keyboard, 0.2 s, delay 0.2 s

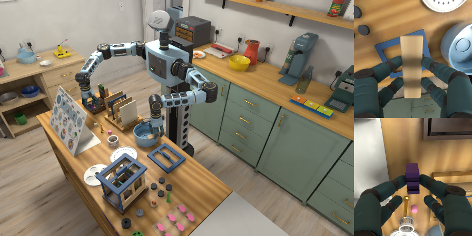R -576 967 1286, 10 99 -9, 70 0 71, 13, tips 18 -15 131, 19 14 132, -19 25 131, -19 -25 131. L -86 895 944, 0 100 -1, -47 1 88, 25, tips 19 19 131, 19 -22 132, -19 -22 131, -19 19 132. Base. Camera 1100, 2 63 77, 100 -4 0

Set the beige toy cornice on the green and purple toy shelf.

R> x13 L> a11 r21 w21 e8 x15
